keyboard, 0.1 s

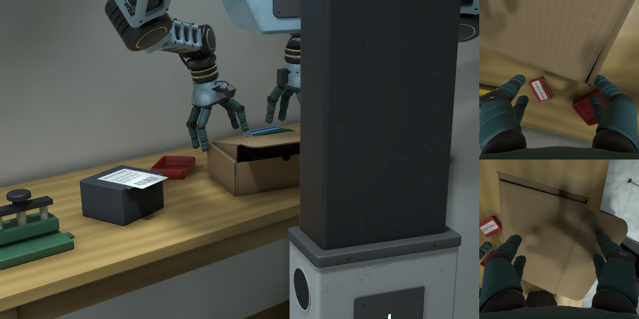R 112 338 1420, -4 100 6, 62 7 -78, 110, tips 19 -63 131, 19 63 131, -19 64 131, -19 -63 131. L -52 382 1511, 20 97 11, -76 23 -60, 100, tips 19 58 131, 19 -58 131, -19 -58 131, -19 58 131. Base. Camera 1274, -1 28 96, 100 2 0

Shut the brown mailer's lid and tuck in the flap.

R> d1 f11 s2 L> d3 f6 s3
